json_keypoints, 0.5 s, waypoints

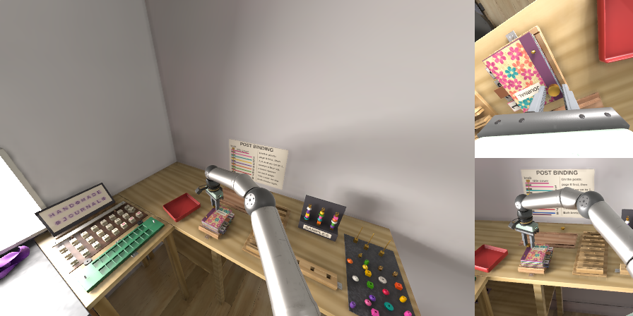R 715 179 79, -1 0 -100, 84 54 -1, 33. Base. Camera 23 138 736, 88 -11 -46, -12 -99 0
{"arm": {"points": [715.7, 178.7, 198.9, 692.7, 164.5, 79.1, 737.4, 192.7, 78.8]}, "base": [0.0, 0.0, 0.000]}

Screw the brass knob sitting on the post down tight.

{"arm": {"points": [715.0, 180.2, 199.0, 704.8, 161.7, 79.1, 725.1, 197.9, 78.9]}, "base": [-0.1, 0.1, 0.000]}
